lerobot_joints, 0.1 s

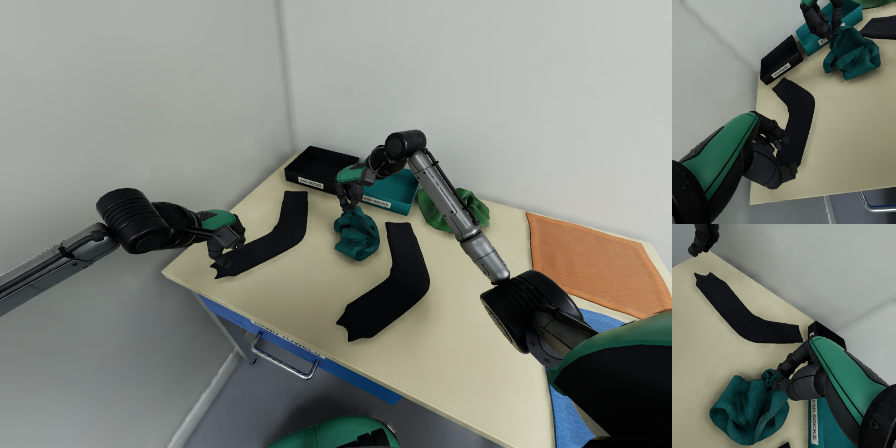R joints 39 28 -18 94 49 -82 -17, 566 -184 924, -1 0 -100, 77 63 -1, 0, tips 16 38 125, 22 51 126, 7 52 126, -12 47 122, -28 49 109. L joints 57 50 -62 120 45 -69 39, 479 96 926, 2 1 -100, -90 43 -2, 30, tips 15 -24 124, 21 -70 125, 4 -69 125, -12 -70 121, -28 -72 109. Torso joints 274. Base. Head -15 40. Camera 123 -22 1331, 68 -20 -71, -26 -97 2
{"right_j1.pos": 38.8, "right_j2.pos": 27.6, "right_j3.pos": -17.9, "right_j4.pos": 94.1, "right_j5.pos": 48.8, "right_j6.pos": -82.3, "right_j7.pos": -17.0, "right_grip.pos": 0, "right_thumb_x.pos": 15.7, "right_thumb_y.pos": 38.4, "right_thumb_z.pos": 125.2, "right_index_x.pos": 22.0, "right_index_y.pos": 51.5, "right_index_z.pos": 126.0, "right_middle_x.pos": 7.3, "right_middle_y.pos": 52.3, "right_middle_z.pos": 125.9, "right_ring_x.pos": -12.1, "right_ring_y.pos": 46.7, "right_ring_z.pos": 122.0, "right_little_x.pos": -27.6, "right_little_y.pos": 48.8, "right_little_z.pos": 108.7, "left_j1.pos": 57.4, "left_j2.pos": 49.9, "left_j3.pos": -61.6, "left_j4.pos": 119.7, "left_j5.pos": 44.8, "left_j6.pos": -69.3, "left_j7.pos": 38.7, "left_grip.pos": 32, "left_thumb_x.pos": 15.2, "left_thumb_y.pos": -24.0, "left_thumb_z.pos": 124.1, "left_index_x.pos": 20.7, "left_index_y.pos": -69.5, "left_index_z.pos": 125.4, "left_middle_x.pos": 4.1, "left_middle_y.pos": -69.4, "left_middle_z.pos": 125.3, "left_ring_x.pos": -12.3, "left_ring_y.pos": -69.8, "left_ring_z.pos": 121.4, "left_little_x.pos": -27.7, "left_little_y.pos": -71.8, "left_little_z.pos": 109.2, "t1.pos": 274.1, "forward.pos": 0.0, "left.pos": 0.0, "turn_left.pos": 0.0, "pan.pos": -15.1, "tilt.pos": 39.9}

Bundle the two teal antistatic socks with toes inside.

{"right_j1.pos": 42.9, "right_j2.pos": 27.4, "right_j3.pos": -17.9, "right_j4.pos": 85.7, "right_j5.pos": 52.0, "right_j6.pos": -81.3, "right_j7.pos": -24.4, "right_grip.pos": 0, "right_thumb_x.pos": 21.0, "right_thumb_y.pos": 81.8, "right_thumb_z.pos": 100.3, "right_index_x.pos": 18.1, "right_index_y.pos": 26.7, "right_index_z.pos": 113.5, "right_middle_x.pos": 5.2, "right_middle_y.pos": 40.0, "right_middle_z.pos": 119.4, "right_ring_x.pos": -12.1, "right_ring_y.pos": 47.3, "right_ring_z.pos": 121.7, "right_little_x.pos": -27.7, "right_little_y.pos": 49.2, "right_little_z.pos": 109.2, "left_j1.pos": 57.4, "left_j2.pos": 49.9, "left_j3.pos": -61.6, "left_j4.pos": 119.6, "left_j5.pos": 44.9, "left_j6.pos": -69.3, "left_j7.pos": 38.6, "left_grip.pos": 31, "left_thumb_x.pos": 14.6, "left_thumb_y.pos": -24.4, "left_thumb_z.pos": 124.0, "left_index_x.pos": 20.7, "left_index_y.pos": -69.5, "left_index_z.pos": 125.4, "left_middle_x.pos": 4.5, "left_middle_y.pos": -69.8, "left_middle_z.pos": 125.5, "left_ring_x.pos": -12.2, "left_ring_y.pos": -69.4, "left_ring_z.pos": 121.3, "left_little_x.pos": -27.6, "left_little_y.pos": -71.5, "left_little_z.pos": 109.4, "t1.pos": 274.0, "forward.pos": 0.1, "left.pos": 0.0, "turn_left.pos": 0.0, "pan.pos": -15.1, "tilt.pos": 39.9}
